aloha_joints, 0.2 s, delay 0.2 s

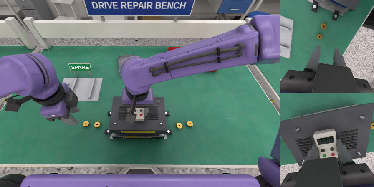R joints 133 16 65 118 -33 -76 106, 340 8 131, 0 0 -100, 0 -100 0, 47. L joints 123 78 79 144 -28 -120 28, 304 230 170, 0 0 -100, -98 -18 0, 36. Torso joints 717. Base. Head 0 56. Camera 122 0 571, 57 0 -82, 0 -100 0
[2.155, 1.355, 1.376, 2.511, -0.481, -2.089, 0.487, 0.38, 2.317, 0.271, 1.141, 2.051, -0.585, -1.335, 1.857, 0.50, 0.717, 0.000, 0.000, 0.000, 0.000, 0.969]

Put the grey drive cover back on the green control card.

[2.109, 1.239, 1.382, 2.449, -0.540, -2.016, 0.401, 0.38, 2.326, 0.275, 1.147, 2.045, -0.566, -1.349, 1.853, 0.68, 0.717, 0.000, 0.000, 0.000, -0.001, 0.969]
